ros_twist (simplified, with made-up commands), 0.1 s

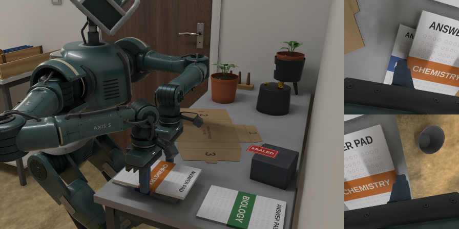R 377 -304 59, 0 -3 -100, 0 -100 3, 0. L 376 -139 56, 1 0 -100, 2 -100 0, 0. Base. Camera 729 -953 569, -36 85 -38, 92 39 1

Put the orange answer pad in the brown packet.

right_twist: {linear: {x: -0.001, y: 0.013, z: 0.002}, angular: {x: 0.00, y: 0.00, z: 0.00}}
right_gripper: {position: 0.000}
left_twist: {linear: {x: -0.002, y: 0.010, z: 0.000}, angular: {x: 0.00, y: 0.00, z: 0.00}}
left_gripper: {position: 0.000}
cmd_vel: {linear: {x: 0.000, y: 0.000}, angular: {z: 0.00}}
